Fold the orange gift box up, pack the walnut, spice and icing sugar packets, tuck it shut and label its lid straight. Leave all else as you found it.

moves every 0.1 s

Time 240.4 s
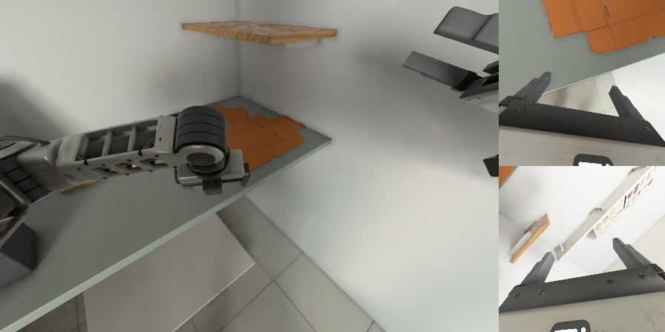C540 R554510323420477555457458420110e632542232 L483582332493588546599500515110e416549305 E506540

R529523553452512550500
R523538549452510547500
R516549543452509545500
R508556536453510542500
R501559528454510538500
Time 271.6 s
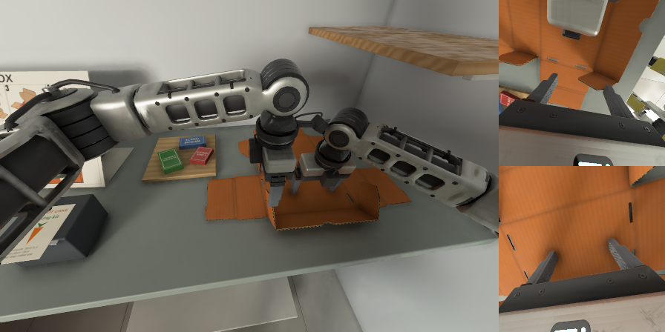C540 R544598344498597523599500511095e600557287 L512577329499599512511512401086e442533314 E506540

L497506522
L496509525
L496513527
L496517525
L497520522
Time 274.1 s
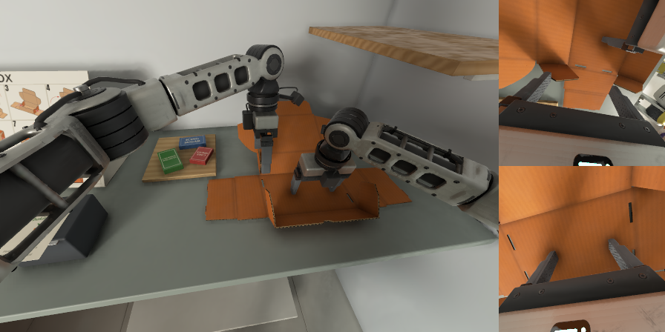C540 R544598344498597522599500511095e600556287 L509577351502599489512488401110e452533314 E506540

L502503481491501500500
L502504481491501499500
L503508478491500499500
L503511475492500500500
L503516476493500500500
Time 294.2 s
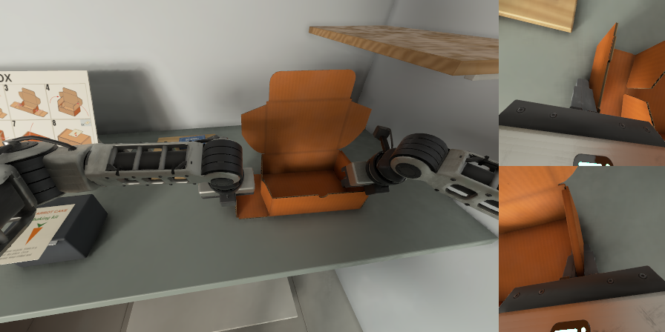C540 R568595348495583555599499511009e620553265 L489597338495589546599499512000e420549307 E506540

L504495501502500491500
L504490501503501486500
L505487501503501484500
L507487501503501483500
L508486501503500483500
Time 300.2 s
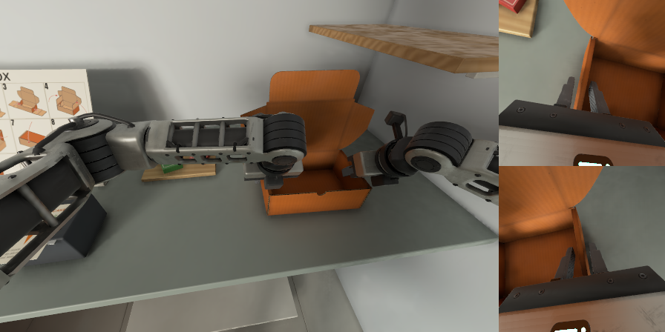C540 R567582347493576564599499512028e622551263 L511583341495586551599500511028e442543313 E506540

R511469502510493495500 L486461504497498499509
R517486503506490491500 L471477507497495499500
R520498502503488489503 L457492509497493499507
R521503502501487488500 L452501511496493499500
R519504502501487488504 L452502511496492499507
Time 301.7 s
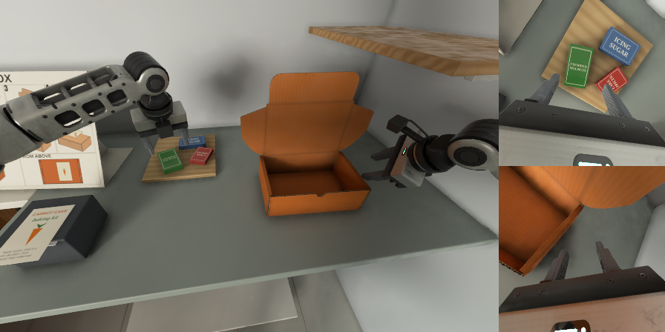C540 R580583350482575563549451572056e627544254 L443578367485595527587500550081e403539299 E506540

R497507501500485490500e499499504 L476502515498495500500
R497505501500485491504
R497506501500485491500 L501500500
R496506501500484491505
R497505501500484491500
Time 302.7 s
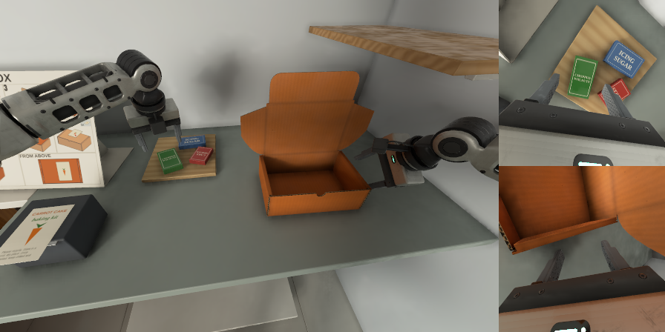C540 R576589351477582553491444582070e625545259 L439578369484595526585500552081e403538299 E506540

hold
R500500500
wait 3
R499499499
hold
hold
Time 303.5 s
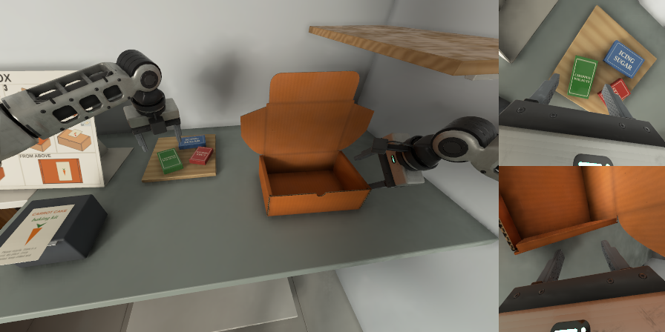C540 R576588351477582553491444582070e625545259 L439578369484595526585500552081e403538299 E506540

hold
L501513501500501500500
L501527502
L501533503500501500500
L501530503
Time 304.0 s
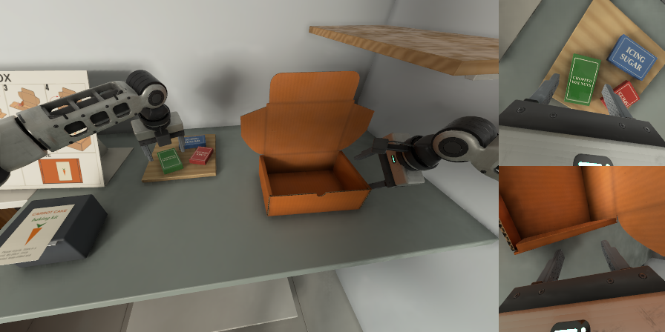C540 R576588351477582553491444582070e625545259 L439589370484595526586500551081e404542299 E506540

L501523502500501500500
L500514501
L500506500
hold
hold
L500500500500500500467
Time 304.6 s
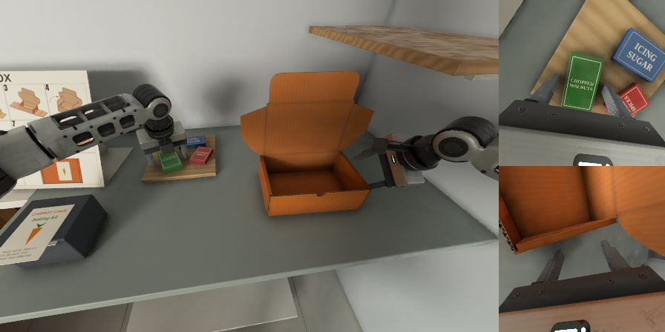C540 R576588351477582553491444582070e625545259 L440594370484595526587500550081e404545299 E506540

hold
hold
hold
hold
hold
L500478500500500500490
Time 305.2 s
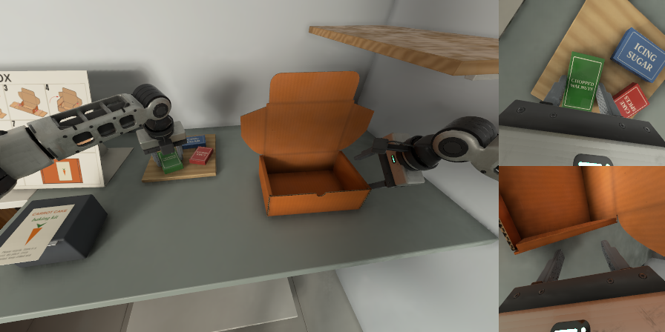C540 R576588351477582553491444582070e625545259 L439594370484595526587500550054e404545299 E506540

L502457499
L511451493500502500500
L522461486500504500500
L533476480500506500500
L540489475500508500500e507495505
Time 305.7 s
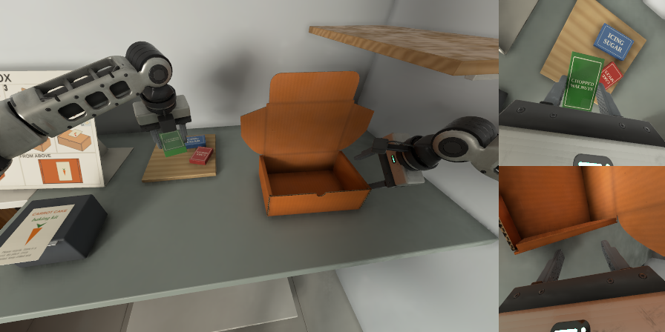C540 R576588351477582553491444582070e625545259 L451574364487595528590500544054e405538301 E506540

L544497473500508500500e512497508
L545499473500508500500
L545500472499509500500
L545500472499509500500
L545500473500508500500e523500511
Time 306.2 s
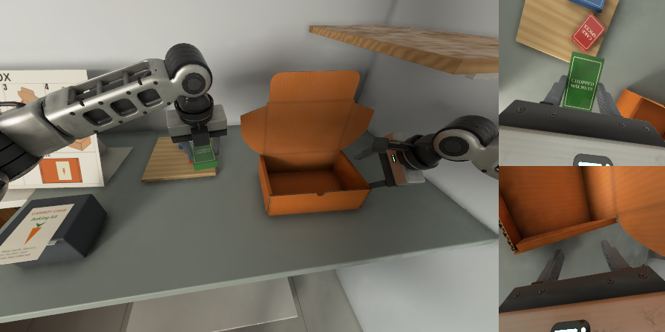C540 R576588351477582553491444582070e625545259 L475573349491595530596500529054e414538306 E506540

L546500475500508499500e524491511
L547500478500508500500e530488512
L549501482500507500500e536494512
L551500489500506500500e542498511
L551500495500505499500e545496509
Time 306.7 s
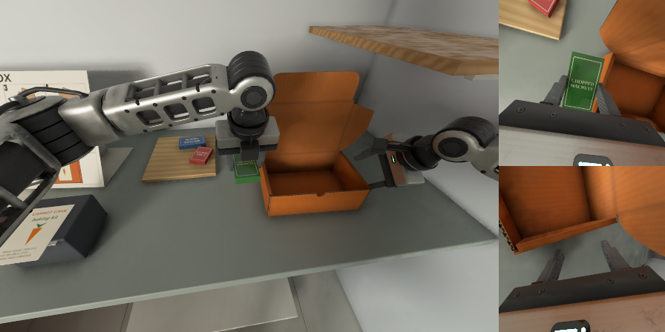C540 R576588351477582553491444582070e625545259 L501573340494595530599501517054e432535312 E506540

R500500500e501498499 L552499501500504499500
L551499506500504500500
L551500508500503500500
L548501509501503499500
L530500506501502499500
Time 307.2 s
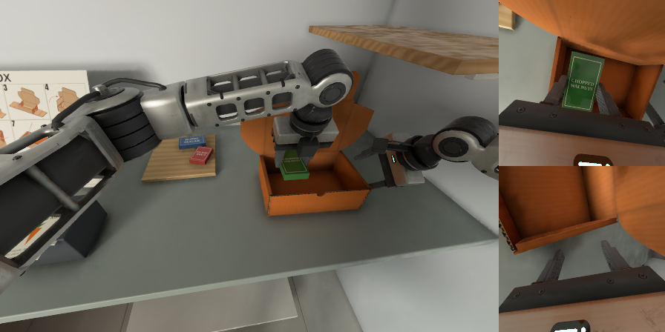C540 R576588351477582553491444582070e625544259 L528574343496595530599500511054e458532313 E506540

L510499503
hold
hold
L500520500
L500540500
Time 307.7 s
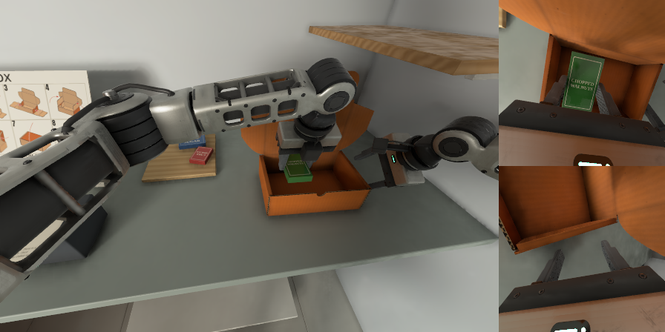C540 R576588351477582553491444582070e625544259 L529579343497595531599500511054e460534313 E506540

L500549500
L501544500
L500531500
L500517500500500500514
L500507500
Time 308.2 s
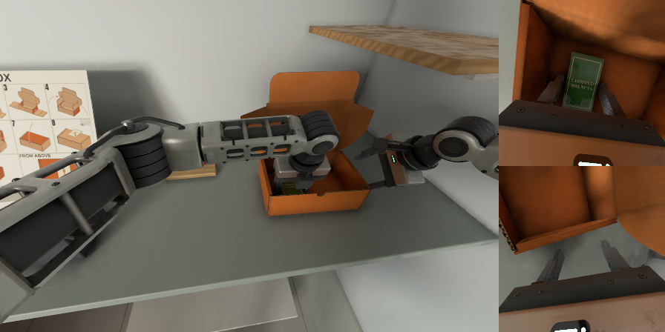C540 R576588351477582553491444582070e625544259 L529596344497595531599500511068e460545312 E506540

L500502499
hold
hold
hold
L500477500e500486502
L499455501e499474503
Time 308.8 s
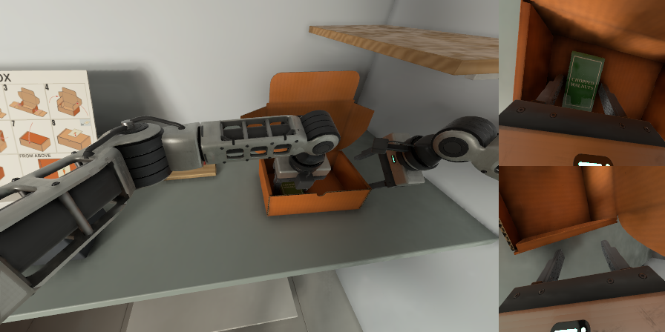C540 R576588351477582553491444582070e625544259 L529593343497595531599500511068e460543312 E506540

L495446501e496472503
L488453501e490476503
L471471503500502500500e472486504
L455489505500504500503
L447499506500504500500
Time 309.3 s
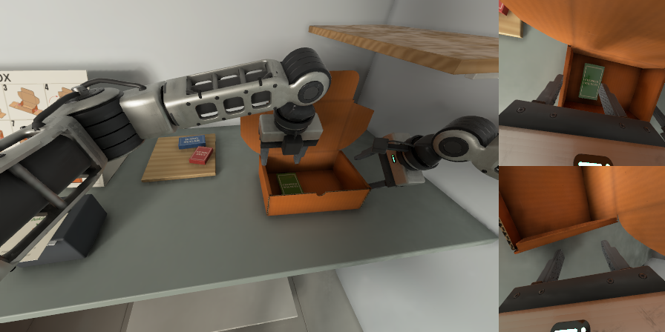C540 R576588351477582553491444582070e625544259 L517573345498595531600499508071e448533314 E506540

L447501505499504500500
L447501505499504501500
L446500506500504501500
L447501508500504500500e451501485
L448502512499504500503e455498483
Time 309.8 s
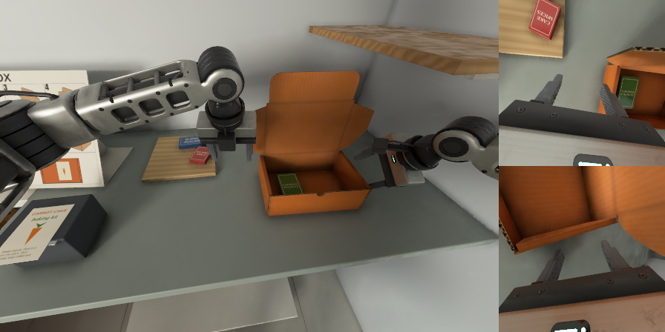C540 R576588351477582553491444582070e625544259 L488574348501595531600499500071e420536309 E506540

L452503519499506501500
L457504527500507501500
L466505538500507500500
L474507545500507500504
L482507549500508500500
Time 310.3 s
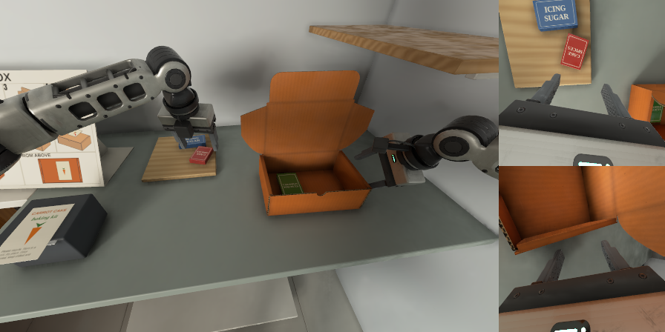C540 R576588351477582553491444582070e625544259 L467576364504595530599500488078e409536303 E506540

L487507547501508500500
L492505530
hold
L501499501
hold
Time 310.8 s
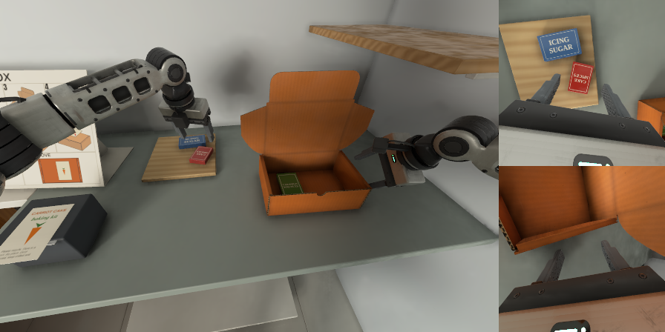C540 R576588351477582553491444582070e625544259 L463578377506595530598500480078e414537306 E506540

L501502501
L501514501
L501526501
L500532501e500511499
L500531501e500509499
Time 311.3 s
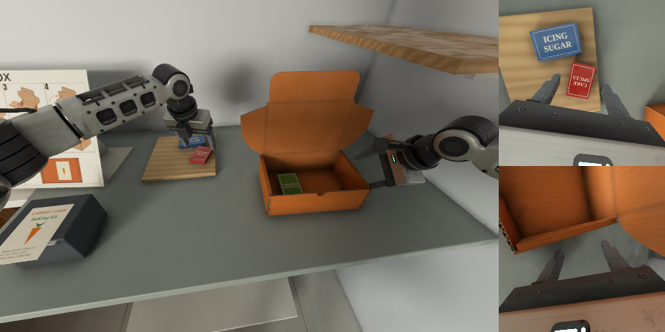C540 R576588351477582553491444582070e625544259 L463587378506595530598500481078e414541305 E506540

L500523501e500507499
L500514500e501506500
L500505500
hold
hold
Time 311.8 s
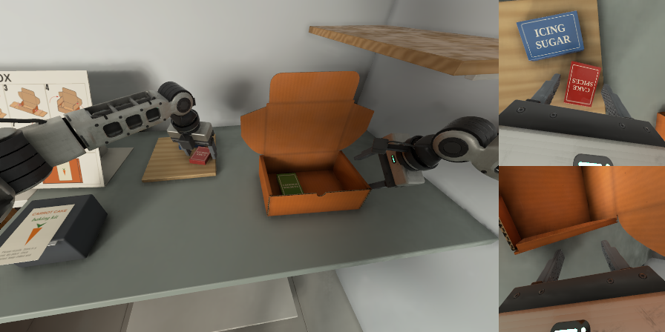C540 R576588351477582553491444582070e625544259 L463594378506595531598500481078e414543305 E506540

L500500500500500500466
hold
hold
hold
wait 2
L500477500500500500490
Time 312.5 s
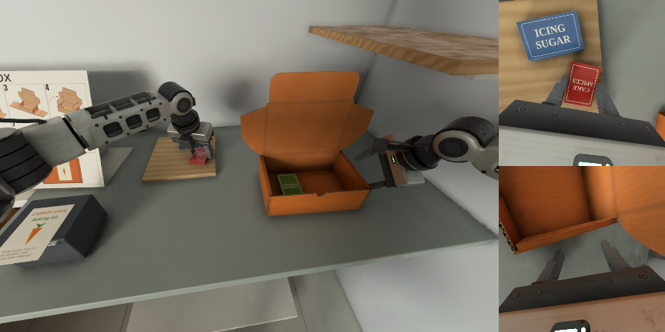C540 R576588351477582553491444582070e625544259 L463594378506595531598500481050e414543305 E506540

L502455497
L507450486500498500500
L512461473499494500500
L517477462499491500500
L521491454500490500500
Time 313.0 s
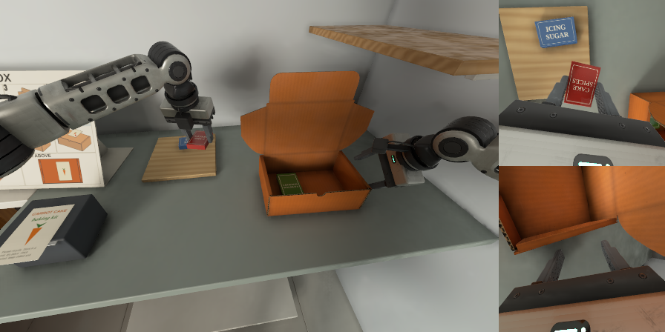C540 R576588351477582553491444582070e625544259 L468574367504595531599500488050e412536305 E506540

L525499452500490500500e500498500
L530500455499490500500e509496505
L538500462499492500500
L545501470499493500500
L551501481500495500500
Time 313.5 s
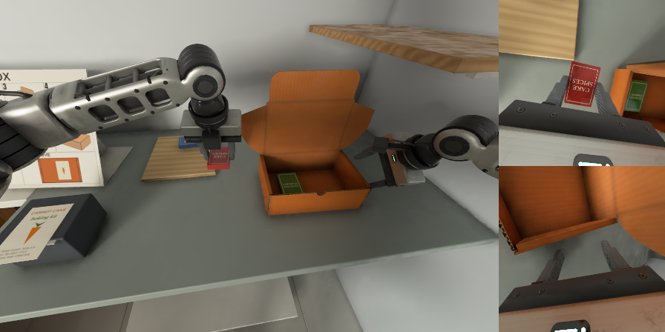C540 R576588351477582553491444582070e625544259 L486573346499595531600500505050e419534308 E506540

L554501490500497500500
L555500497500498500500
L555500500e553493508
L555500502500499499500
L555500502500499499500
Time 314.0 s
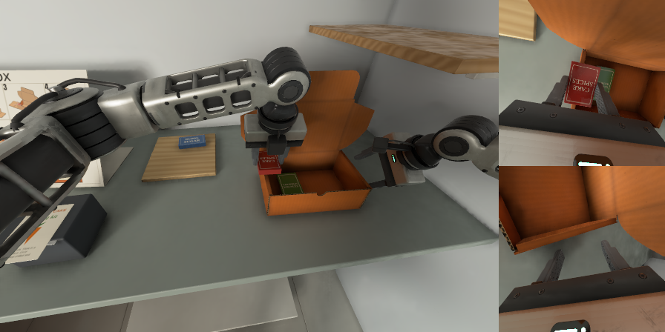C540 R576588351477582553491444582070e625544259 L515573344497595530600500509050e447533314 E506540

L556500502
L556499502501499500500
L555499503
L551500503
L532500502501500499500
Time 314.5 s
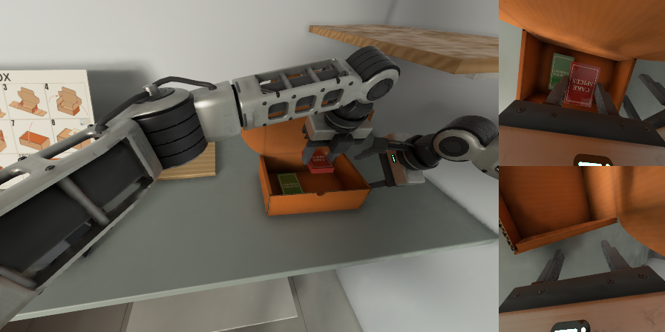C540 R576588351477582553491444582070e625544259 L544573345496595530599501511050e479531307 E506540

hold
L500500502
hold
hold
hold
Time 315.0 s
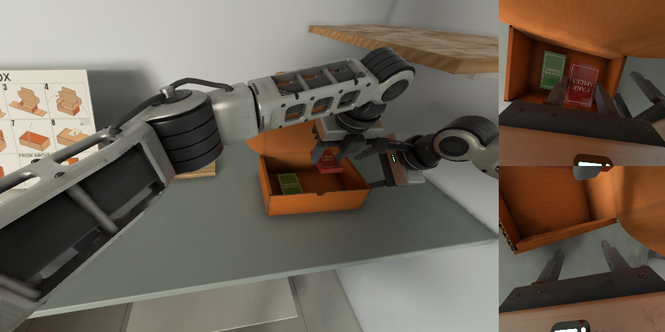C540 R576588351477582553491444582070e625544259 L547573345497595531599500511050e481530305 E506540

L500519501
L500539501e498518501
L501549500e499521500
L501545499
L501532499
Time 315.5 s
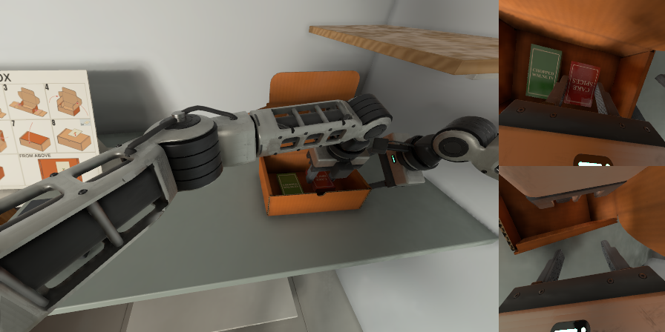C540 R576588351477582553491444582070e625544259 L548592346496595531599500511050e481539305 E506540

L500517500500501500514
hold
hold
L500500500
hold
hold
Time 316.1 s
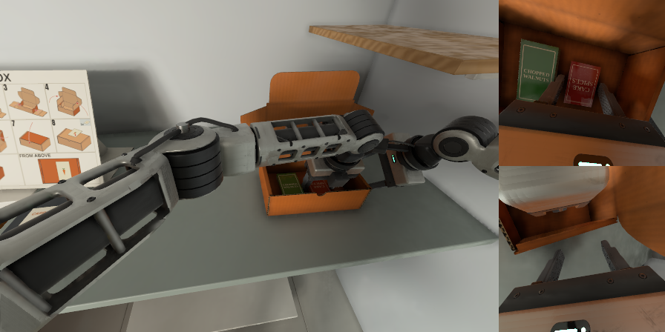C540 R576588351477582553491444582070e625544259 L548596346497595531599500510064e481542305 E506540

L500478500
L499455500
L495447500
L489453500
L472471502499499500500e470485512
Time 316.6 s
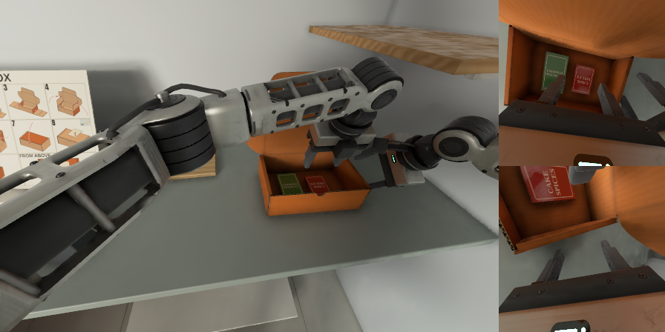C540 R576588351477582553491444582070e625544259 L544574346497595531599500510064e479532307 E506540

L455489502499499500503
L446498503
L446500502
L447502502
L446502502500499500500
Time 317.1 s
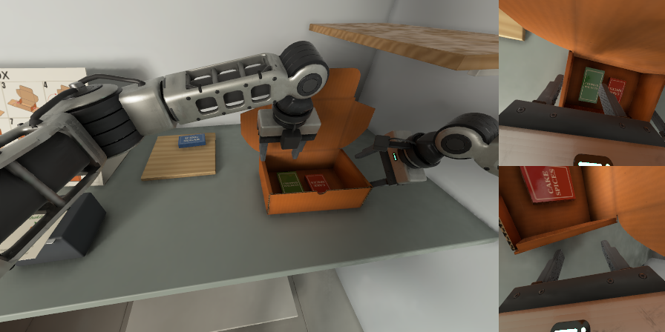C540 R576587351477582553491444582070e625544259 L516572347497595531599500511067e451532314 E506540

L446502502e447501499
L446501502e449500494
L446501503
L446502503499499501503
L447501504
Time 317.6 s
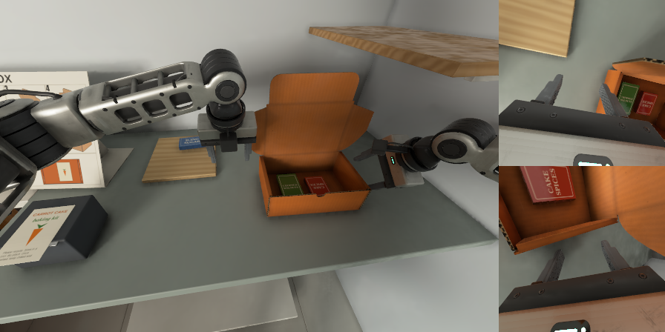C540 R576589351477582553491444582070e625544259 L487574348496595531599500512070e424535310 E506540

L448500507499499500505
L450501514
L454502523500498500508
L462503533500497501500
L469504541500497501509e498497499
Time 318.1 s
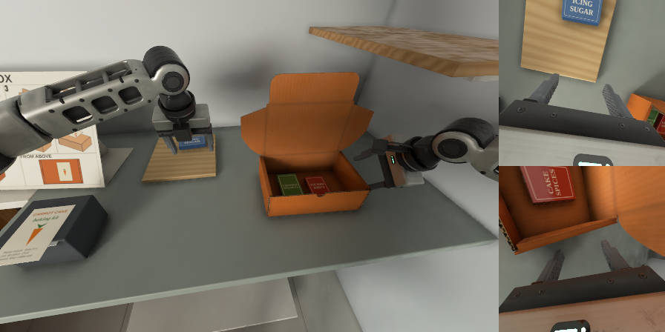C540 R576589351477582553491444582070e625544259 L463575360496595530599500515091e407537302 E506540

L477505547500497500500e508496505
L483504550501497500509
L487504552501497501500
L488504551501497501509
L490504545501497500500
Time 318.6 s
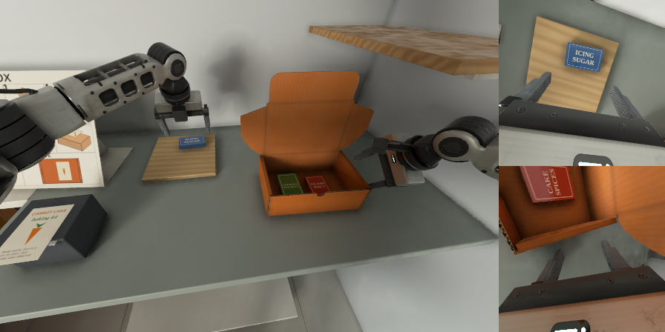C540 R576588351477582553491444582070e625544259 L453577386494595530598500521110e418535308 E506540

L492503539501497500500
L494502533501498500500
L497500520
hold
hold
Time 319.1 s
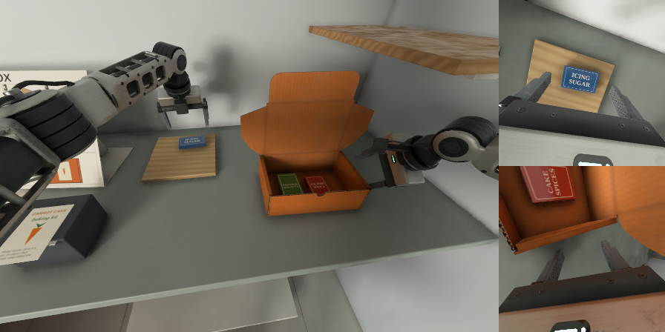C540 R576588351477582553491444582070e625544259 L451578397493595530597500523110e432533312 E506540

L501500501
hold
hold
L501514499
L501527499
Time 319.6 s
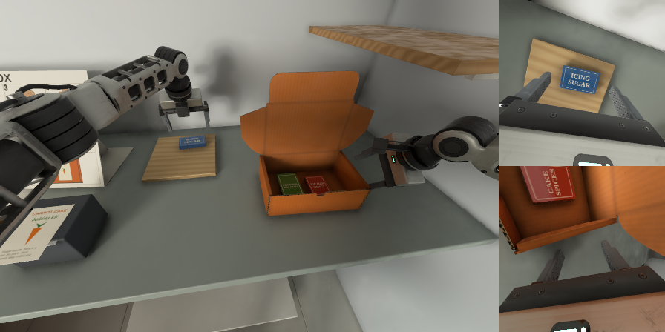C540 R576588351477582553491444582070e625544259 L451580397493595530597500523110e432534312 E506540

L501533499
L501530499
L500523499
L500514500
L500506500
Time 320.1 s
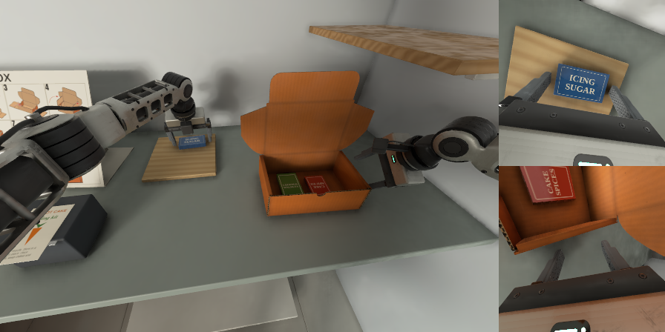C540 R576588351477582553491444582070e625544259 L451594397493595530597500523110e432541312 E506540

hold
hold
L500500500500500500472
hold
hold
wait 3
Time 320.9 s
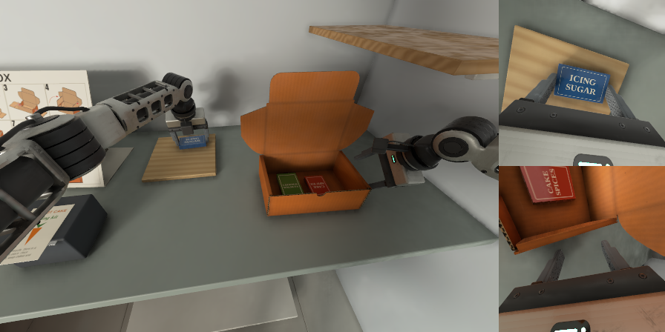C540 R576588351477582553491444582070e625544259 L451594397493595530597500523089e432542312 E506540

L500478500500500500490
L501457498e496477502
L504451488e484475498
L509461476
L513476464
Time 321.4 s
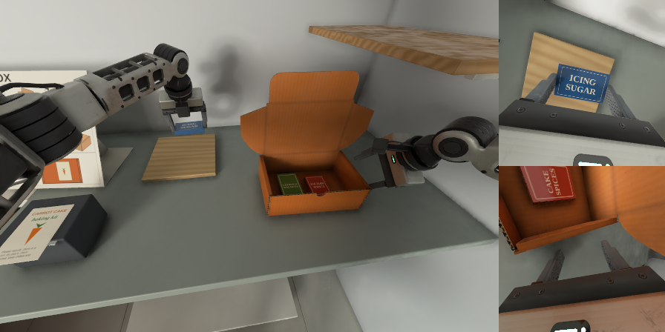C540 R576588351477582553491444582070e625544259 L453576392493595531597500523089e425533311 E506540

L516489455
L517498451
L518500451499501500500
L519501451
L519501451e487502493
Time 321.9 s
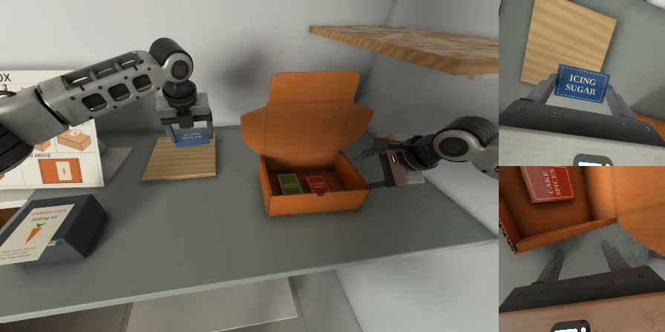C540 R576588351477582553491444582070e625544259 L461573369493595531598500522089e412535305 E506540

L522501453e493500496
L528501456499501500500e501499501
L536501462499502500500
L542501470499502500500
L548499481499502499500
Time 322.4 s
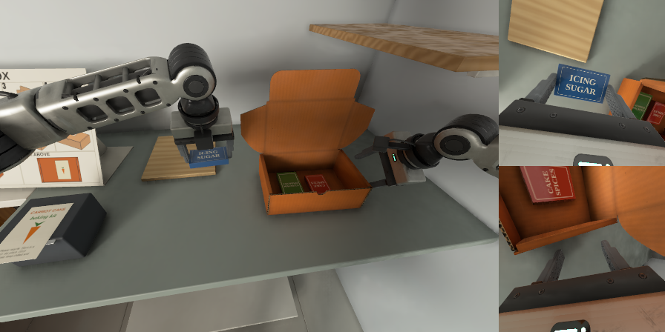C540 R576587351477582553491444582070e625544259 L479572345494595531598500520089e415534307 E506540

L551501490500502500500
L552501497500502500500
L552500500500503499500
L552499501500503499500e546494507
L553500501501503500500
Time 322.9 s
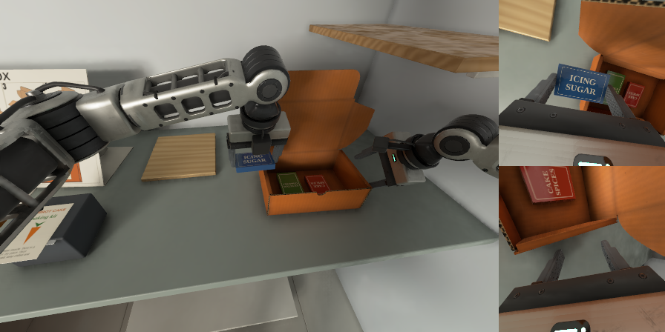C540 R576588351477582553491444582070e625544259 L507573343495595530599500516089e440534313 E506540

L553500502501503500500
L552501502500503499500
L552500502500503499500
L549499501
L530499501501501500500
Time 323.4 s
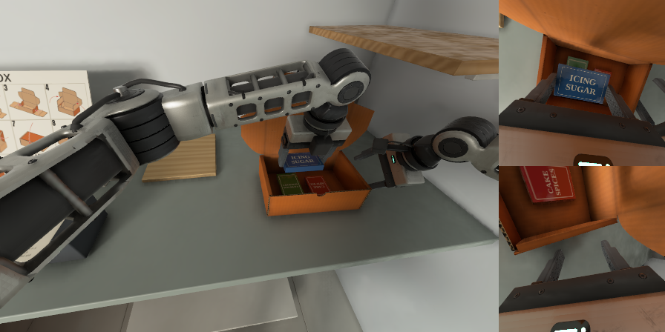C540 R576588351477582553491444582070e625544259 L535574344496595530599500511089e468532311 E506540

L510499501
hold
hold
L500516500
L500532500e498513501
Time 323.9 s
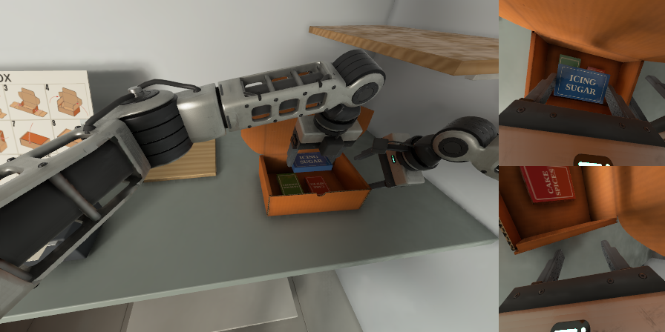C540 R576588351477582553491444582070e625544259 L537576344497595531599500511089e470533310 E506540

L499539501
L499535500
L500525499
L500515500500500500512
L500507500
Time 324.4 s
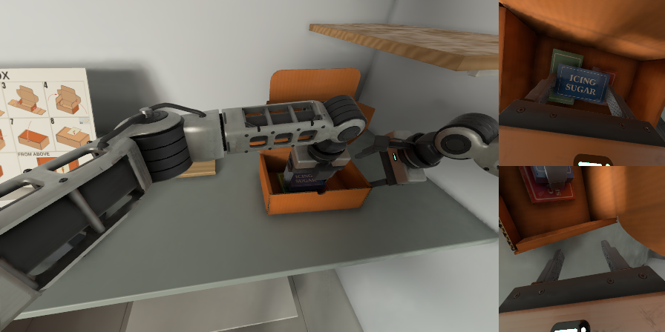C540 R576587351477582553491444582070e625544259 L537590345496595531599500511095e469539310 E506540

L500502500
hold
hold
hold
R496500500 L500477500
R491500500 L498455500500500500492
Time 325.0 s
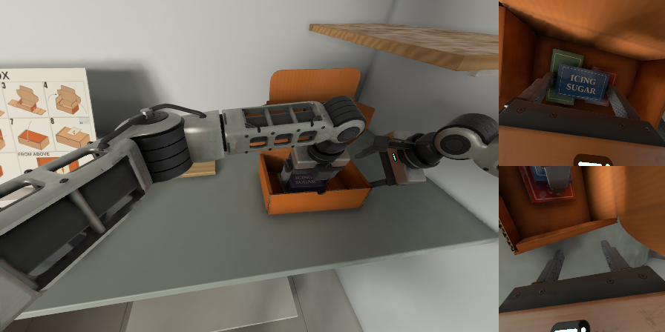C540 R576587351477582553491444583070e625544259 L537587345496595531599500511101e469538310 E506540

R488500499 L489451497499503500500
R488500499500499500500 L478459494498507501482
R487500499 L465469492498511503500e463484507
R484500497e497501506 L455478489497514504484
R479499495500501500500 L450482488496515504500e448486504
